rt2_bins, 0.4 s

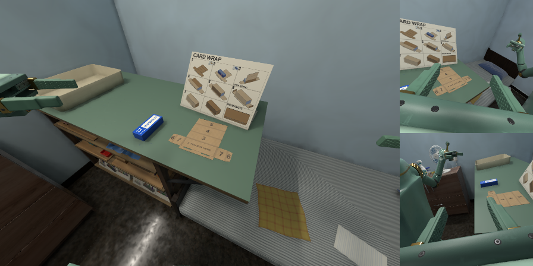R 375 -282 280, 14 98 -14, 99 -14 -1, 70. L 418 367 313, 49 -86 -12, -86 -50 6, 88. Base. Camera 200 15 456, 70 13 -70, 18 -98 0

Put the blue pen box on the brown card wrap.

0 161 165 128 62 154 76 93 153 138 120 167 165 198 51 128 128 128
